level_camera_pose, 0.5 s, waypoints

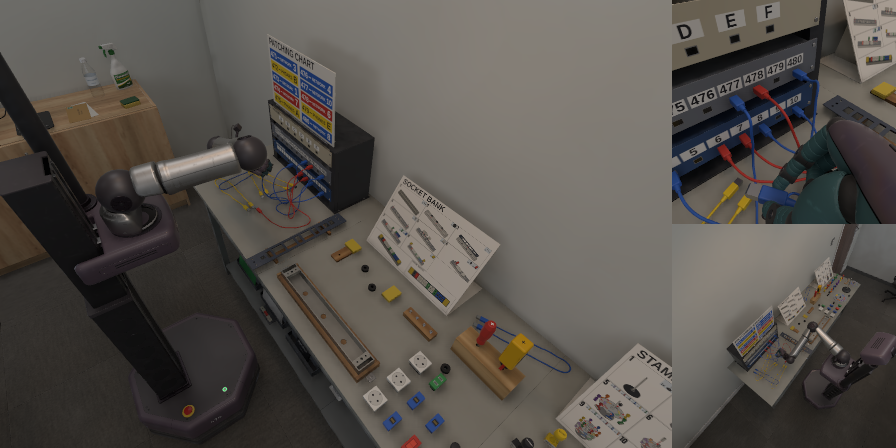R -266 893 1228, 19 80 57, 95 0 -32, 4, tips 16 32 124, 16 56 126, 6 45 65, -10 42 58, -22 42 52. Base. Camera 1842, 2 70 71, 100 -2 0
R434723557519580557595500468004t500500500i500500500m500500500r500500500l500500500 B500500500

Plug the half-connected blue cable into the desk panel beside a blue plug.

R448722570547580536561500421000t500506499i501493498
